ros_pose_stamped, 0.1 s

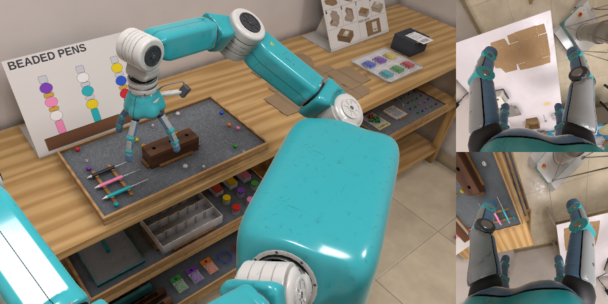R 418 25 312, 0 0 -100, 0 100 0, 126, tips 0 -73 123, 72 0 123, 0 72 123, -72 0 123. L 367 462 364, 0 0 -100, 0 -100 0, 126, tips 0 73 123, 73 0 123, 0 -73 123, -73 0 123. Base. Camera -19 671 930, 27 -71 -65, -92 -40 6
right_pose: {position: {x: 0.4179, y: 0.0245, z: 0.3116}, orientation: {x: -0.001, y: -1.000, z: 0.000, w: 0.001}}
right_gripper: {position: 0.1261}
right_thumb: {thumb_x: 0.0000, thumb_y: -0.0726, thumb_z: 0.1232}
right_index: {index_x: 0.0724, index_y: 0.0000, index_z: 0.1233}
right_middle: {middle_x: 0.0000, middle_y: 0.0724, middle_z: 0.1233}
right_ring: {ring_x: -0.0724, ring_y: 0.0000, ring_z: 0.1233}
left_pose: {position: {x: 0.3670, y: 0.4622, z: 0.3641}, orientation: {x: 1.000, y: 0.000, z: -0.001, w: 0.000}}
left_gripper: {position: 0.1261}
left_thumb: {thumb_x: 0.0000, thumb_y: 0.0727, thumb_z: 0.1231}
left_index: {index_x: 0.0728, index_y: 0.0000, index_z: 0.1231}
left_middle: {middle_x: 0.0000, middle_y: -0.0728, middle_z: 0.1231}
left_ring: {ring_x: -0.0728, ring_y: 0.0000, ring_z: 0.1231}
base: {forward: 0.0000, left: 0.0000, turn_left: 0.000}

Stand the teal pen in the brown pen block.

right_pose: {position: {x: 0.4179, y: 0.0242, z: 0.3116}, orientation: {x: -0.001, y: -1.000, z: 0.000, w: 0.001}}
right_thumb: {thumb_x: 0.0000, thumb_y: -0.0725, thumb_z: 0.1232}
right_middle: {middle_x: 0.0000, middle_y: 0.0723, middle_z: 0.1233}
left_pose: {position: {x: 0.3672, y: 0.4614, z: 0.3648}, orientation: {x: 1.000, y: 0.000, z: -0.001, w: 0.000}}
base: {forward: 0.0172, left: 0.0042, turn_left: -0.115}
